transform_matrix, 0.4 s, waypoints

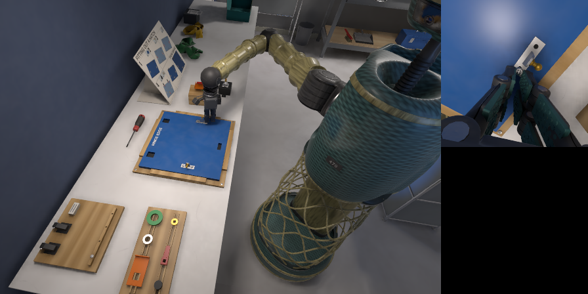R 326 -568 59, 1 0 -100, -46 -89 -1, 10. Base. Camera 828 136 873, -41 -49 -77, -81 59 5
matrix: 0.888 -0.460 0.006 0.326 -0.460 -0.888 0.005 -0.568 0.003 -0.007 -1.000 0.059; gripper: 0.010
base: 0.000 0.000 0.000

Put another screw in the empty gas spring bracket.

matrix: 0.884 -0.468 0.005 0.325 -0.468 -0.884 0.003 -0.568 0.003 -0.005 -1.000 0.049; gripper: 0.000
